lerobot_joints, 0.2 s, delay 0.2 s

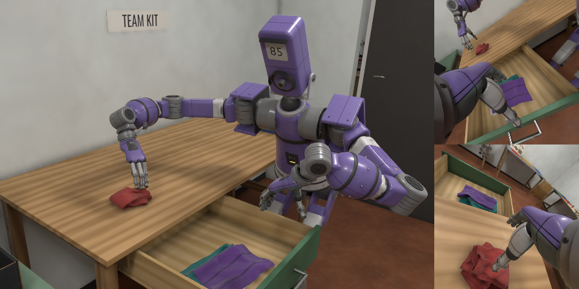R joints 108 75 -70 85 117 -74 -60, 509 -369 908, 1 1 -100, 42 91 1, 96, tips 15 -12 123, 21 106 124, 4 106 126, -13 106 122. L joints 87 53 -43 118 102 -89 -30, 404 140 916, -9 6 -99, 2 100 5, 96, tips 15 12 123, 21 -104 125, 4 -106 126, -13 -106 121. Torso joints 336. Base. Camera 1351 531 1491, -78 -53 -35, -57 82 3
{"right_j1.pos": 107.6, "right_j2.pos": 74.8, "right_j3.pos": -70.5, "right_j4.pos": 84.5, "right_j5.pos": 117.2, "right_j6.pos": -73.8, "right_j7.pos": -59.7, "right_grip.pos": 100, "right_thumb_x.pos": 14.7, "right_thumb_y.pos": -11.9, "right_thumb_z.pos": 122.8, "right_index_x.pos": 21.1, "right_index_y.pos": 105.6, "right_index_z.pos": 124.3, "right_middle_x.pos": 3.9, "right_middle_y.pos": 106.0, "right_middle_z.pos": 125.6, "right_ring_x.pos": -12.8, "right_ring_y.pos": 106.5, "right_ring_z.pos": 121.6, "left_j1.pos": 87.4, "left_j2.pos": 53.1, "left_j3.pos": -42.9, "left_j4.pos": 118.0, "left_j5.pos": 102.4, "left_j6.pos": -88.7, "left_j7.pos": -30.4, "left_grip.pos": 100, "left_thumb_x.pos": 15.1, "left_thumb_y.pos": 12.1, "left_thumb_z.pos": 123.1, "left_index_x.pos": 21.0, "left_index_y.pos": -103.9, "left_index_z.pos": 124.8, "left_middle_x.pos": 3.6, "left_middle_y.pos": -106.4, "left_middle_z.pos": 125.7, "left_ring_x.pos": -12.9, "left_ring_y.pos": -106.4, "left_ring_z.pos": 121.2, "t1.pos": 336.1, "forward.pos": 0.0, "left.pos": 0.0, "turn_left.pos": 0.0}

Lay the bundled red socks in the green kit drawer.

{"right_j1.pos": 103.8, "right_j2.pos": 77.4, "right_j3.pos": -69.7, "right_j4.pos": 78.2, "right_j5.pos": 120.2, "right_j6.pos": -74.6, "right_j7.pos": -67.5, "right_grip.pos": 100, "right_thumb_x.pos": 14.7, "right_thumb_y.pos": -12.3, "right_thumb_z.pos": 123.7, "right_index_x.pos": 21.0, "right_index_y.pos": 105.4, "right_index_z.pos": 124.4, "right_middle_x.pos": 3.9, "right_middle_y.pos": 106.2, "right_middle_z.pos": 125.6, "right_ring_x.pos": -12.7, "right_ring_y.pos": 105.8, "right_ring_z.pos": 121.6, "left_j1.pos": 88.1, "left_j2.pos": 53.5, "left_j3.pos": -42.3, "left_j4.pos": 117.5, "left_j5.pos": 103.2, "left_j6.pos": -89.5, "left_j7.pos": -30.8, "left_grip.pos": 100, "left_thumb_x.pos": 15.2, "left_thumb_y.pos": 12.0, "left_thumb_z.pos": 123.5, "left_index_x.pos": 21.0, "left_index_y.pos": -104.9, "left_index_z.pos": 124.5, "left_middle_x.pos": 3.6, "left_middle_y.pos": -106.6, "left_middle_z.pos": 125.6, "left_ring_x.pos": -12.8, "left_ring_y.pos": -106.6, "left_ring_z.pos": 121.1, "t1.pos": 336.1, "forward.pos": 0.0, "left.pos": 0.1, "turn_left.pos": 0.0}
